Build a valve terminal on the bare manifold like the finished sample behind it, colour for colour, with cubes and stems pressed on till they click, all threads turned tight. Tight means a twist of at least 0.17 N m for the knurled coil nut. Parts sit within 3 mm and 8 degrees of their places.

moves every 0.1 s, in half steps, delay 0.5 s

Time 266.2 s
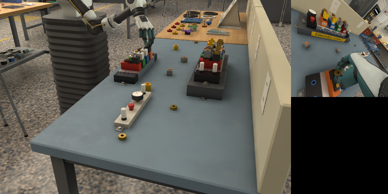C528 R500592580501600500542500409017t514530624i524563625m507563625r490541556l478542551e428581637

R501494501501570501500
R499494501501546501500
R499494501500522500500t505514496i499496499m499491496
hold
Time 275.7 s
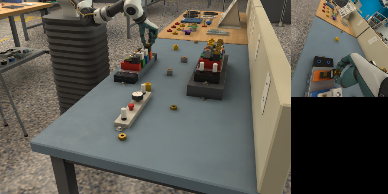C528 R500592580500600500574500567019t515530624i524563626m506563626r490540564l479539558e425563609

R497496503500604500500t501513496i499493498m499492497l500501498
R499496504500606500500t501514496i499492498m499491497r500501498l500501498
R499496504499606499500r499501498
R499496504499606499500m500492497l500501499
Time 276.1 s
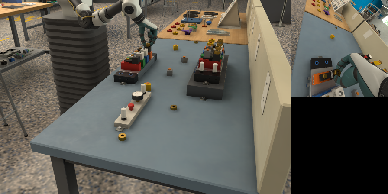C528 R500592580500600500583500555018t515529624i524563625m507563626r490540561l479539555e421569610

R500496503500606500500
R500496503500606503500t502514496r500502499l500501499
R500496503500604503500
R500496503499604501500
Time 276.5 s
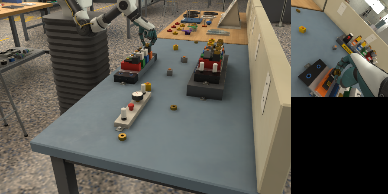C528 R500592580500600500599500489018t515530624i524563625m506562626r490541558l479540553e417580620

R500496503499604501500
R500496503499604501500
R501496501501600501500
R501496501501594501500
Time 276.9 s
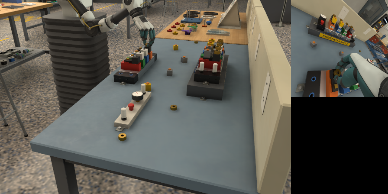C528 R500592580501600501558500418017t514530624i524562625m506562626r490542556l478542551e425582635

R500496503500584500500t505514496
R500496503500568500500
R500494503500546500500
hold
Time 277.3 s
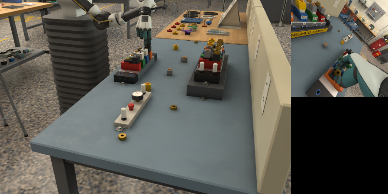C528 R500592580501600500487500401017t514530624i524562625m506562626r490543556l478542551e437572640

hold
hold
R500496503503494500500t503509498i499496499m500495498
R500496503503486500500t501502500i500499500m500499500
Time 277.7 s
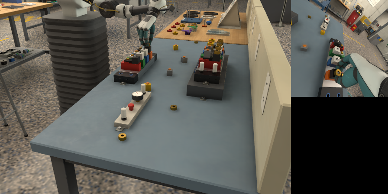C528 R501592580500600499434500425017t513530624i524562625m506562626r490543556l478542551e447554637

R500496503501464499500t500498500i500501500m500501500
R500496503501442499500t500497500i500503500m500503500
R497496503500430500500t500495499i500506499m500506499r500499501l500500501
R497496503500420500500t500495500m500506499r500498504l501498503
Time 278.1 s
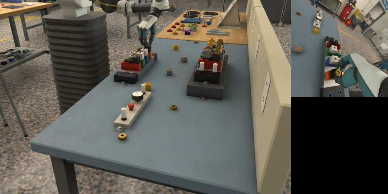C528 R500592580500600499427499431017t514530624i524562625m506562626r490543556l478542551e449550637

R496498504500406500500t501498500i499503500m500503499l501497504
R496498502500394500500r500499506l500499504
R496498502499388501500m500499500l500499502
R497496503499386501500r500500504l500500502
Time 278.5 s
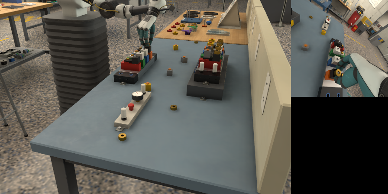C528 R501592580500600500445500417021t514528624i524564626m506565626r490543556l478542551e445559638

R497496503500388500500
R499496501500388500500r500500502l501500502
R499496501500386500500
R499496501501388499500r500499501l500500502
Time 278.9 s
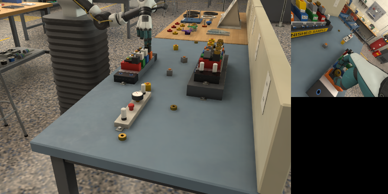C528 R501592580500600501506501400030t515524624i524569625m506570625r490541561l478540555e434576640

R497496503501388499500l500500502
R497496503503388500500r500500501
R499494501501388501500
R499494499503396500500
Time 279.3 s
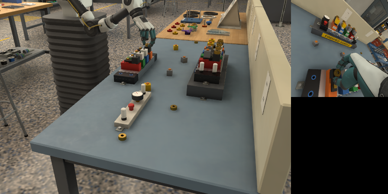C528 R500592580499600500570500428029t515524624i523569625m506569625r490541564l478539557e422583630

R499494501501414499500
R497494503501442499500
hold
R497496503500494500500
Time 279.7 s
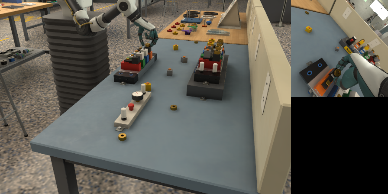C528 R500592580500600499600500500029t515524624i523569625m506569625r490540566l478539559e416577615

hold
hold
Rt500504500i500495500m500495500
hold
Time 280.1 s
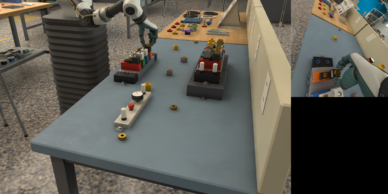C528 R500592579500600500576500565029t515524624i523569625m506569625r490540566l478539560e424564609

Rt500504500i500495500m500495500
Rt500503500i500499500m500496500
Rt500503501
Rt500499500i500498499m500499499
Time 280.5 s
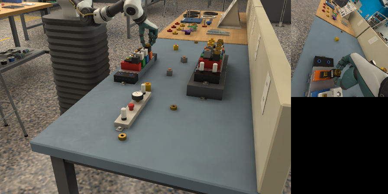C528 R500592579500600500574500567029t515525624i523568625m506569625r490540566l478539560e425563609

Rt501505498i500495498m500497498r500500499l500500499
Rt501511496i499493498m500494497r500500497l501500497
R497496503500506500500t501511497
R497494503500532500500t501508498i499495499m500496498r500500497l501501497
R497494503500562500500m500496499r500500497
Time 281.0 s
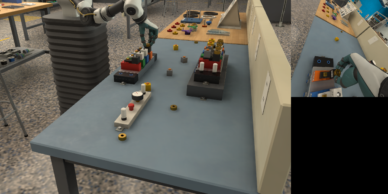C528 R500592580500600500574500567020t515529625i524564625m506563625r490540566l478539560e425563609

R497496503500588500500r500500497l500500498
R497496503500598500500r500500497l500500498
R499496504500602500500
R499496504500606500500t501509498i499494499m500494498r500501497l500501498
R499496504499606501500t501511497i499493498m500493497l500501498
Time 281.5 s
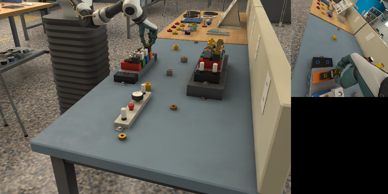C528 R500592580500600500583500555018t515530624i524563625m506563625r490540563l479540556e423566609

R500496503499606501500t502512497l500501498
R500496503499604501500r499501498l500501498
R500496503499604501500
R500496503499604501500r500501499
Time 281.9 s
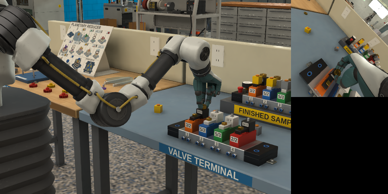C515 R547599589500600500550500587018t515530624i524563625m506563625r490540560l479540554e474586533

R498496501498604500500
R498496501500604500500
R498494501500604500500
R498494501498598501500
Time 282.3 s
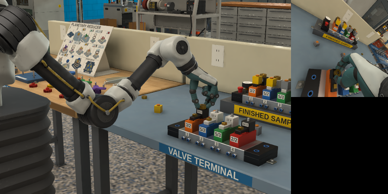C515 R547600589500600501598500520017t515530624i524562625m506562625r490542557l478542551e464590546

R500494502498594501500
R500494502500582500500
R498494501500570500500
R498494500500546500500
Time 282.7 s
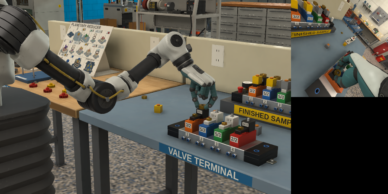C515 R547600589500600501586500448017t515530624i524562625m506562625r490542556l478542551e462583560

R498494500500522502500t505513497r499501500
hold
R498494500502500500500
hold
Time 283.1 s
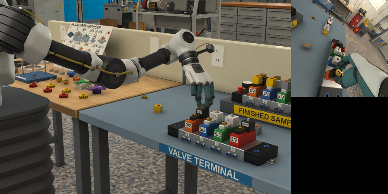C515 R547600589501600500539500408017t513530624i524562625m506563625r490542556l478542551e469566569

hold
R498494501500494500500t503508498i499496499m500496499
R498494501500484500500t501502500i500499500m500499500
R498496501500464502500t500498500i500501500m500501500
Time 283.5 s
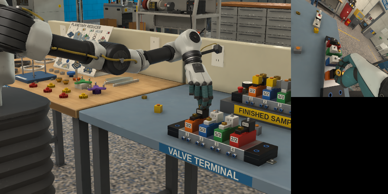C515 R547600589500600499524499403017t514530624i524562625m506563625r490543556l478542551e472556572

R498496500501444502500t500496500i500503500m500503500
R496496499500432502500t500496500i500505500m500504500
R494498499500418500500
R494498499500404500500r500499502l500499502
